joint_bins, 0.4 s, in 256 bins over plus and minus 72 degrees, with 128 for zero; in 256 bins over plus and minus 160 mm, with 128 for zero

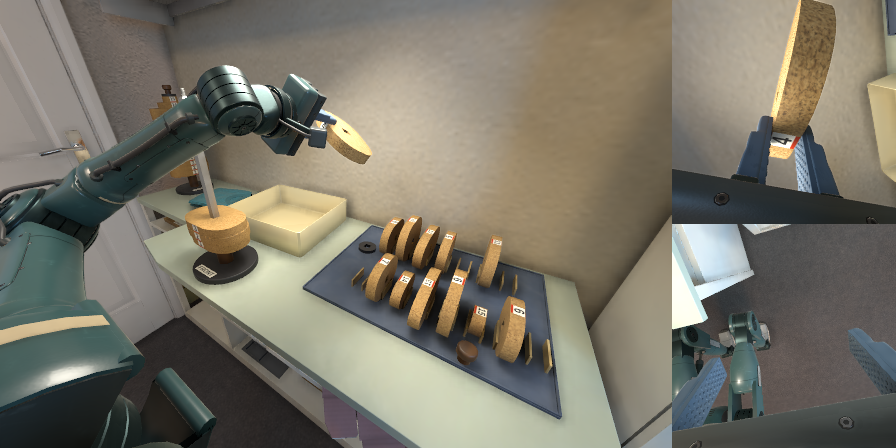R joints 0 106 30 121 -60 106 -141, 301 -358 222, 0 0 -100, 0 -100 0, 110. L joints 100 79 -65 122 55 -64 -72, 513 353 368, 97 4 -22, -21 52 -83, 21. Torso joints 249. Base. Head 34 28. Camera 105 51 425, 73 50 -47, 56 -83 0

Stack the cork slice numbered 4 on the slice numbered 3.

128 128 128 128 128 128 128 255 129 149 136 129 133 136 137 38 128 128 128 128 128 128
